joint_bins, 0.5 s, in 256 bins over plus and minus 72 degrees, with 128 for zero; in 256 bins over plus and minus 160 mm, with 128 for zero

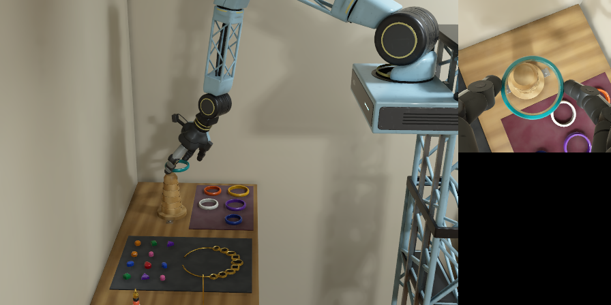R joints 30 66 3 107 4 -24 82, 704 -334 194, 47 -24 -85, -44 -90 1, 81, tips 0 -55 176, 30 103 172, 0 48 178, -30 102 172. Torso joints 896. Camera 472 1618 1059, 3 -92 -39, -100 -3 0

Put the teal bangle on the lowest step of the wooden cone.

125 130 127 124 131 131 128 110 128 128 128 128 128 128 128 128 128 128 128 128 128
